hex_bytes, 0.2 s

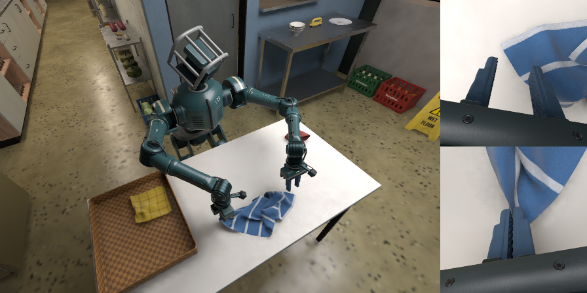R -20 855 401, -1 100 0, 49 0 -87, 2. L 302 833 528, 11 97 -21, -89 0 -45, 38. Base. Camera 1700, -3 72 69, 100 4 0

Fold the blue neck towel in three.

800800800800800800FFF83081F9847D58168CCA87800800800
